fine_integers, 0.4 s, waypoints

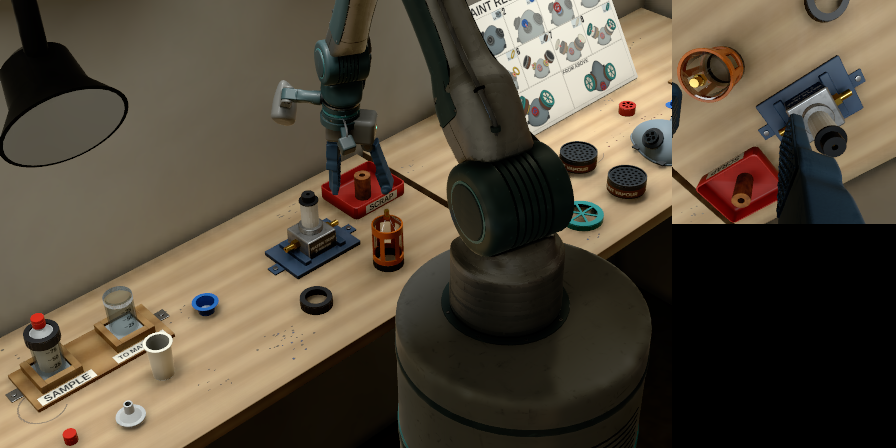R 526 -120 162, 6 4 -100, 76 65 7, 74. Base. Camera -734 884 1279, 63 -49 -60, -65 -76 -6
52639,-11988,16200,12964,28187,990,7396,0,0,0

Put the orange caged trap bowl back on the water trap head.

46867,-12797,14668,-338,31343,327,7395,0,-4,-1
